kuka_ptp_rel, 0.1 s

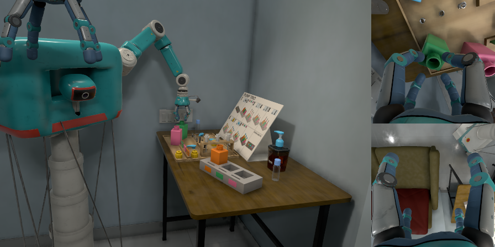R joints 110 63 -82 71 -68 106 123, 512 -319 1216, 0 0 -100, 0 100 0, 126, tips 0 -73 123, 72 0 123, 0 72 123, -72 0 123. L joints 38 127 -100 113 -64 30 -41, 121 643 873, 1 0 -100, 96 -29 1, 43, tips 0 28 123, 28 0 123, 0 -29 123, -29 0 123. Torso joints 459. Base. Camera 895 -562 1222, -51 82 -26, 84 53 3

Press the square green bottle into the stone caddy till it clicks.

L: PTP_REL {A1 -0.38, A2 -1.01, A3 -0.49, A4 -0.44, A5 -0.22, A6 -1.05, A7 0.22}
L: GRIP(36.0)
L: SET_index({index_x -1.0, index_y 0.0, index_z 0.0})
L: SET_middle({middle_x 0.0, middle_y 0.9, middle_z 0.0})
